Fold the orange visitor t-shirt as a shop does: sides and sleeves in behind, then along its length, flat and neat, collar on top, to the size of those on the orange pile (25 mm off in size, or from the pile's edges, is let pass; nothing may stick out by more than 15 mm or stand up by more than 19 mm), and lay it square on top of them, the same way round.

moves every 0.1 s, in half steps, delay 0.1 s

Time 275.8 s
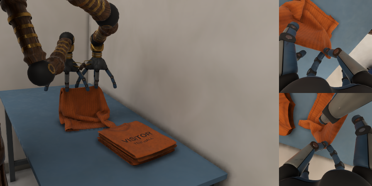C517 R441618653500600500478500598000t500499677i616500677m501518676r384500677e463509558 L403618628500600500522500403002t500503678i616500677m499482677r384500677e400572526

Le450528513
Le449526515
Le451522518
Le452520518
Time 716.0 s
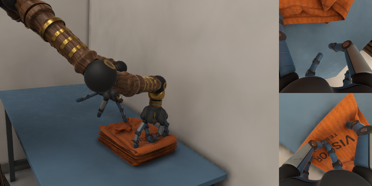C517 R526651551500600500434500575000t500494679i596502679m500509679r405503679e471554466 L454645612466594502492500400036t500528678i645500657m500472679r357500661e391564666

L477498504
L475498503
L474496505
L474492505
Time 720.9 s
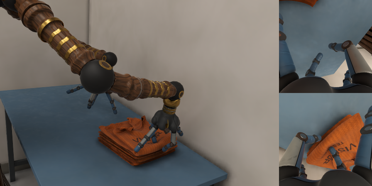C517 R534651540488598513436482575046t500467679i646500658m500533678r354500657e468554462 L440634616466594502492500400036t500528678i645500657m500472679r357500661e384556680

hold
R496500500
hold
hold
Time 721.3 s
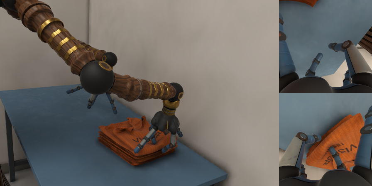C517 R534652540488598513436482575046t500467679i646500658m500533678r354500657e468555462 L440635616466594502492500400036t500528678i645500657m500472679r357500661e384556680

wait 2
R497498501
R497500501
R497502501
R496502500
R496502500
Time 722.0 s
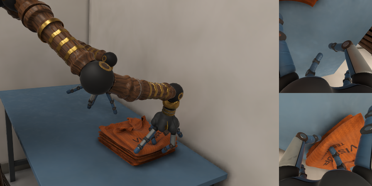C517 R534653540488598513436482575046t500467679i646500658m500532678r354500657e468555462 L440635616466594502492500400036t500528678i645500657m500472679r357500661e384556680

R497502501
R497502501m501501501
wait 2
Rt500504500m500498501
Rt500505500m500496501
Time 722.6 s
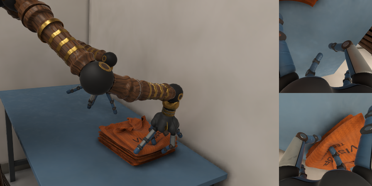C517 R534653540488598513436482575045t500467679i646500658m500532678r354500657e468555463 L440635616466594502492500400036t500528678i645500657m500472679r357500661e384556680

Rt500505500
Rt500505500m500495500
Rt500505500m500495500
Rt500505500m500495500
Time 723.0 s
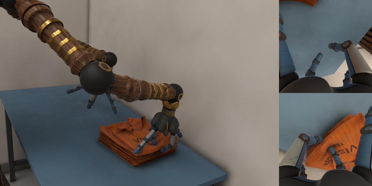C517 R534653540488598514436482574035t500473679i646500658m500528679r354500657e468555463 L440635616466594502492500400036t500528678i645500657m500472679r357500661e384556680

Rt500505500m500495500
Rt500505500m500494500
Rt500505500m500494499
R499502497t500505500m500499499
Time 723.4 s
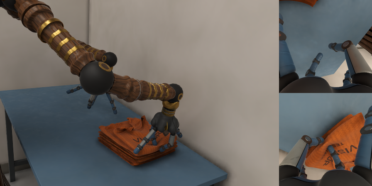C517 R534653541488598514436482574025t500480679i646500658m500524680r354500657e468555463 L440635616466594502492500400036t500528678i645500657m500472679r357500661e384556680

Rt500505500
Rt500505500
Rt500505500
Rt500506500
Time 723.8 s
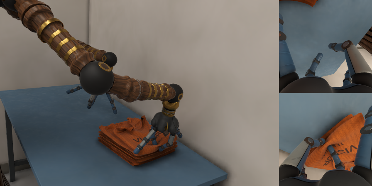C517 R534653540488598514436482574019t500486679i646500658m500524679r354500657e468555463 L440635616466594502492500400036t500528678i645500657m500472679r357500661e384556680

Rt500506500
Rt500506500
Rt500507500
Rt500507499m500495498
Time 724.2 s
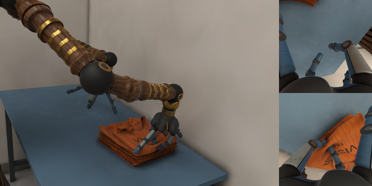C517 R534653540488598514436482574013t500492680i646500658m500524679r354500657e468555463 L440635616466594502492500400036t500528678i645500657m500472679r357500661e384556680

Rt500515490i497500502m500478489r504500503
Rt500525480i494500506m500464477r507500506
Rt500527477i491500508m500460471r508500506
R498500499i492500506m500463473r508500506
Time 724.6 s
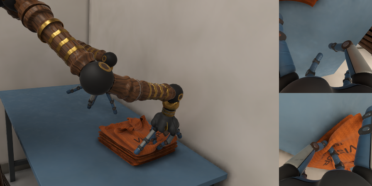C517 R534653540488598514436482574002t500497678i640500663m500519676r359500661e468555463 L440635616466594502492500400036t500528678i645500657m500472679r357500661e384556680

R498502499i492500506r508500506
Ri492500506r508500505
Ri493500505r508500505
Ri496500502r508500505
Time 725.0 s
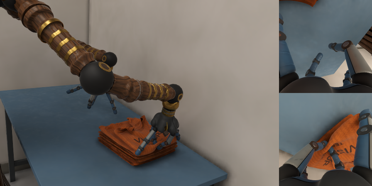C517 R534654541488598514436482574001t500498678i632500669m500518676r367500668e468556463 L440634616466594502492500400036t500528678i645500657m500472679r357500661e384556680

R498502499i499500500r508500505
Ri499500500r509500505
Ri495500503r509500504
Ri493500504r507500503
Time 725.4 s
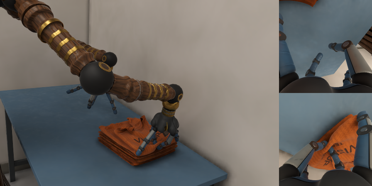C517 R534654541488598514436482574001t500498678i628500671m500518676r377500674e468556463 L440635616466594502492500400036t500528678i645500657m500472679r357500661e384556680

hold
hold
Ri497500501
hold
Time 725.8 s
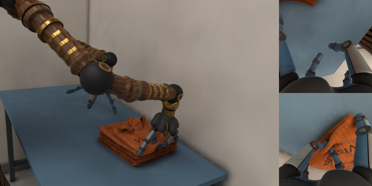C517 R534654541488598514436482574001t500498678i622500674m500518676r383500676e468556463 L440635616466594502492500400036t500528678i645500657m500472679r357500661e384556680

Ri497500501r501500501
Ri496500502
Ri495500502
hold
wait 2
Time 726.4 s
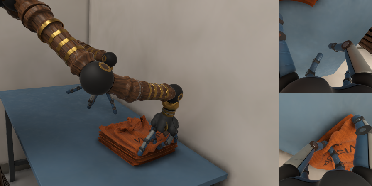C517 R534654541488598513436482575001t500498678i616500677m500518676r384500677e468556463 L440634616466594502492500400036t500528678i645500657m500472679r357500661e384556680

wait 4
R499496497
R500490496
R500488496500500500500
R500486496
R502486494
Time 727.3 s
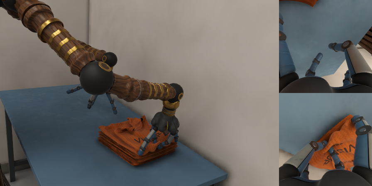C517 R534652540488598514436482575001t500497678i616500677m500518676r384500677e468555462 L440635616466594502492500400036t500528678i645500657m500472679r357500661e384556680

R502488494502500501500
R502492494
R502494494
R505494493502500501500
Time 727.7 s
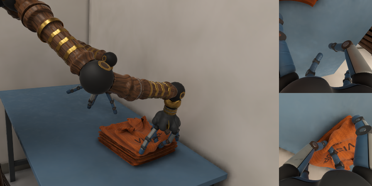C517 R535650539487598514436481574001t500497678i616500677m500518676r384500677e468554461 L440634616466594502492500400036t500528678i645500657m500472679r357500661e384556680

R505494491
R505494491502500501500
R505494491
R506496489502500501500
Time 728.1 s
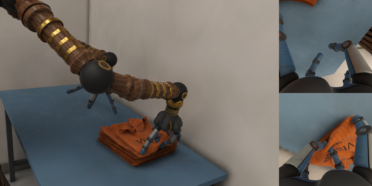C517 R537650537486598516436479574001t500497678i616500677m500518676r384500677e468554461 L440635616466594502492500400036t500528678i645500657m500472679r357500661e384556680

R507496488504500501500
R509496486
R509496488501500503500
hold
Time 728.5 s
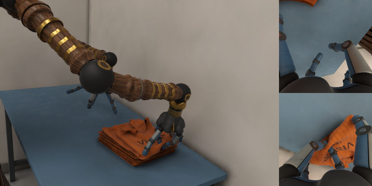C517 R539649534485597518436477574001t500497678i616500677m500518676r384500677e468553461 L440634616466594502492500400036t500528678i645500657m500472679r357500661e384556680

R499498497
hold
hold
hold
hold
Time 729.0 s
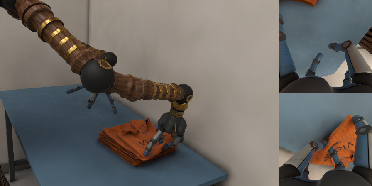C517 R540649533484597518437476574001t500497678i616500677m500518676r384500677e468553461 L440634616466594502492500400036t500528678i645500657m500472679r357500661e384556680

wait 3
R497496501t500525480i501500500m500465475r499500499
Rt500511489i510500495m500476485r490500495
Rt500486501i520500489m500496498r480500488
Rt500480502i519500489m500509503r474500483
Rt500479501i516500489m500513504
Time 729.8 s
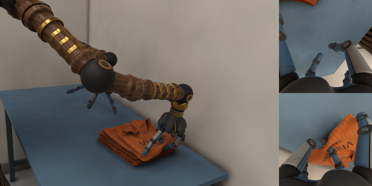C517 R540649534484597518437476574007t500488678i630500670m500515675r370500669e468553461 L440635616466594502492500400036t500528678i645500657m500472679r357500661e384556680

Ri513500490m500512504r489500491
Rt500495500m500504501
hold
Rt500501500
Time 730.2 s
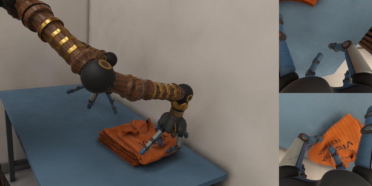C517 R540649533484597518437476574036t500472679i645500658m500527679r355500658e468553461 L440635616466594502492500400036t500528678i645500657m500472679r357500661e384556680

Rt500501500
hold
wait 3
R497494501
R497486501
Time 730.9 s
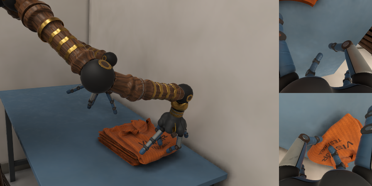C517 R540649534484597518437476574034t500473679i646500658m500527679r354500657e469553461 L440635616466594502492500400036t500528678i645500657m500472679r357500661e384556680

R496476500499500497500
R496472500497500497500
R497472501497500497500e511482498
R497474501
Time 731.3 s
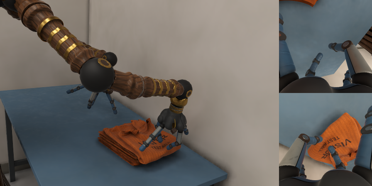C517 R539645534486598516436478574034t500473679i646500658m500527679r354500657e468552460 L440635616466594502492500400036t500528678i645500657m500472679r357500661e384556680

R495474502499500497500
R493472506497500497500
R491472507497498497500
R488472510496500499500
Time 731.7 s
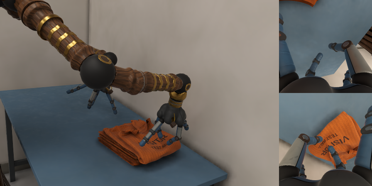C517 R539638535489598514435482574034t500473679i646500658m500527679r354500657e469548457 L440635616466594502492500400036t500528678i645500657m500472679r357500661e384556680

R486472514496500499500
R485474516497500497500
R484476515497500497500
R483480517497500497500
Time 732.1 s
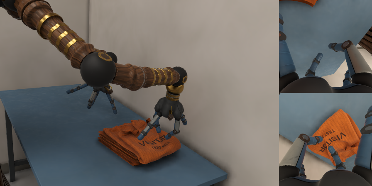C517 R536634537490599512435485575034t500473679i646500658m500527679r354500657e469547456 L440635616466594502492500400036t500528678i645500657m500472679r357500661e384556680

R482482519496500499500
R481484521496500499500
R479484522497498497500e510492508
R476484523e510492508
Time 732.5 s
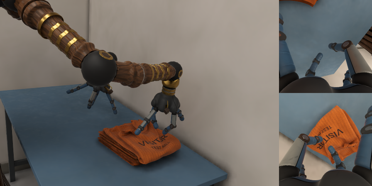C517 R533630541492599509435488575034t500473679i646500658m500527679r354500657e470546456 L440635616466594502492500400036t500528678i645500657m500472679r357500661e384556680

R475486527498500499500
R473488531498500499500
R471490532499500497500
R470492534499500497500
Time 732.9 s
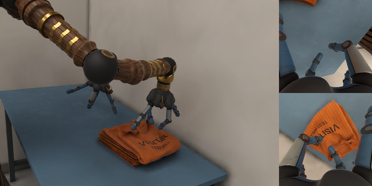C517 R528627547494600508435490575034t500473679i646500658m500527679r354500657e471545457 L440635616466594502492500400036t500528678i645500657m500472679r357500661e384556680

R472494530498500499500
R483496517
hold
hold
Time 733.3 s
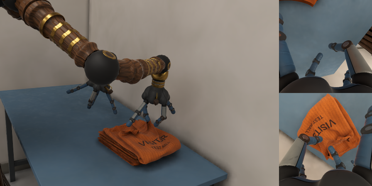C517 R524627552495600507435491575034t500473679i646500658m500527679r354500657e472546459 L440635616466594502492500400036t500528678i645500657m500472679r357500661e384556680

R504496512t500498500m500502500 L492494476499500497500t500502500m500499500
R508494524498502499500t500493500m500507500 L486490452500500496500t500507500m500493500
R506494528t500493500m500507500 L485490445500500496500
R508496529499504497500t500495500 L489490444498498495500
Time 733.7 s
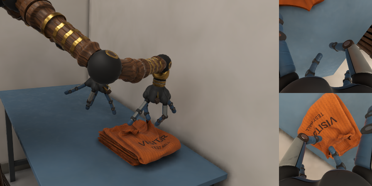C517 R526626556495600506435492576045t500467679i646500658m500532678r354500657e475546463 L438633607468595502493499400046t500533678i645500657m500467679r357500661e385558678

R508496531499504497500 L493492446498498495500e514506480
R505496532499504497500e520494531 L495492447498500495500e519502479
R505496532499504497500m500501500 L497492445496500494500e518504475
R503496531498504499500 L501492447496498494500e516506474
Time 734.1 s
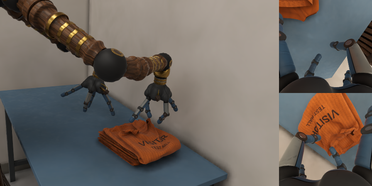C517 R528626562496600505437493578049t500465679i646500658m500534679r354500657e477545468 L438632596471596500493498400050t500534678i645500657m500465679r357500661e388559674

R502496535498506499500 L505494448498498495500e519504473
R504498536499506497500 L508494452498498493500e520504471
R503498537499506497500 L512494451497498492500e520502471
R501498541499506497500 L515494448497500492500e522500470
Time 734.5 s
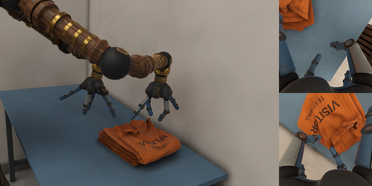C517 R529626570497600504441495580050t500465679i646500658m500535679r354500657e481545475 L440631585476597498495497400050t500534678i645500657m500465679r357500661e392560668

R503498544497506497500 L518496447497498492500e524500466
R503498548497508497500 L521494446497498492500e524500466
R500500549497510497500 L524494447497498492500e524498464
R499500549497510497500 L524496447497498490500e522496464
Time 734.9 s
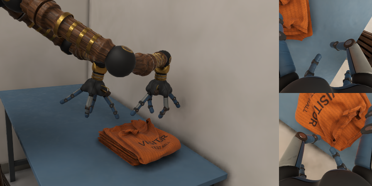C517 R530626582499600502447498584050t500465679i646500658m500535679r354500657e485544487 L446630571481598496496495400050t500534678i645500657m500465679r357500661e398560658

R496498544497508497500 L526496450497498490500e522496465
R490498537499508497500 L526498454497496492500e521496467
R487500529499508497500 L528498459497496490500e518494468
R484500526500506500500 L531496465499496491500e518492470
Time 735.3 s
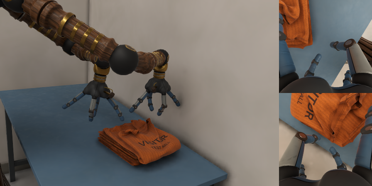C517 R529627590500600500452500588050t500465679i646500658m500535679r355500658e487544495 L453629560487599494498494400050t500534678i645500657m500465679r357500661e403559651

R482502525500506500500 L531498469498494493500e518492470
R480502524500506500500 L534500472499494491500e517494472
R481500523501504498500 L538500478499494491500e516492474
R482502519501504498500 L537500482498492493500e514492475
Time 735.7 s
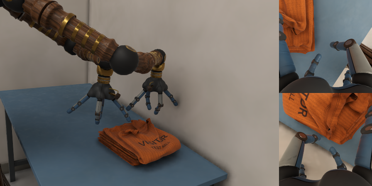C517 R526628595500600500456500590050t500465679i646500658m500535679r355500658e487546499 L462630554492599493502494400050t500534678i645500657m500465679r357500661e407557644

R485502516500504500500 L535500488498492493500
R486502514 L533500493500492494500
R488502510 L528500500500492494500
R492502505 L526500506500492494500
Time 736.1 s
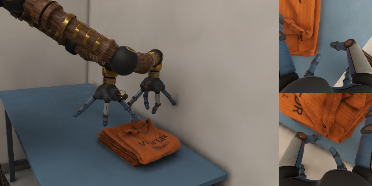C517 R524628598500600500458500591050t500465679i646500658m500535679r355500658e487547501 L469630552496600493508493401050t500534678i645500657m500465679r357500661e409556640

R493502502 L524502509500492496500
R493502502 L524502509500492496500
R492502499 L525502514501490496500
R492502499500498500500 L526502516501490496500e510488495
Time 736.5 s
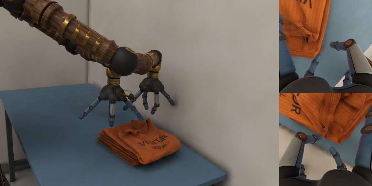C517 R523629599500600500458500591050t500465679i646500658m500535679r355500658e486547501 L476631554499600493514493401050t500534678i645500657m500465679r357500661e410556639

R493504497500496500500 L529504520501490496500
R491504496500496500500 L530504522501490498500
R491502496500496500500 L529504524501490498500
R491500496500496500500 L528502523503490499500
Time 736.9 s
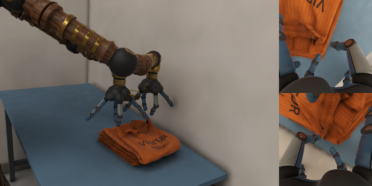C517 R521631598500600500455500589050t500465679i646500658m500535679r355500658e486548500 L484632559501600494523494403050t500534678i645500657m500465679r357500661e411554639

R493500497500496500500 L515500516
hold
hold
hold
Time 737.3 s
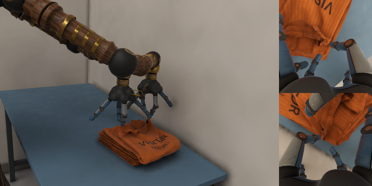C517 R521631597500600500453500588050t500465679i646500658m500535679r355500658e486548500 L486633561501600495525495403050t500534678i645500657m500465679r357500661e412553638

R500500500497494503500t500499500m500501500 L499502497504492495500t500505500m500495500
R504504500495486507500 L501506496508486490500
R504506500495484509500 L501508496508486490500
R503508499495486509500 L501508498507488492500e505498487
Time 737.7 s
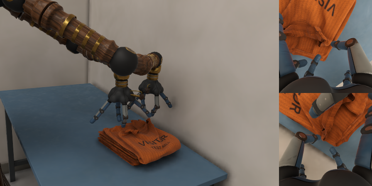C517 R521632597496600497447500585051t500465679i646500658m500535679r355500658e486547502 L487634561506600499532497405058t500539678i645500657m500461679r357500661e411554637

R500510500495490507500 L501510498507492492500e504496489
R498510499496494505500 L500512500505494493500e502500490
R496512499497496503500 L501514503502496494500
R498514499497498501500 L503514503502498494500
